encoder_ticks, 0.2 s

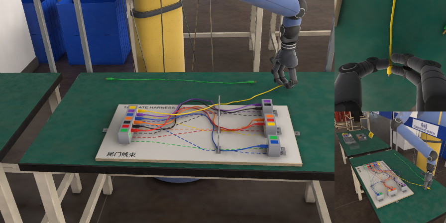R joints 73 14 -109 78 -65 -12 -6, 747 20 26, 0 0 -100, -94 33 0, 2, tips 0 -13 158, 15 10 158, -15 13 160. Torso joints 941. Base. Camera 1666 -1317 882, -68 51 -52, 62 78 -6
2880,2204,809,2941,1314,1912,1984,2,0,-13,158,15,10,158,-15,13,160,941,0,0,2048

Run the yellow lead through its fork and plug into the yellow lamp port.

2887,2215,817,2957,1304,1912,1999,0,0,-6,155,15,6,157,-15,6,157,941,0,0,2048
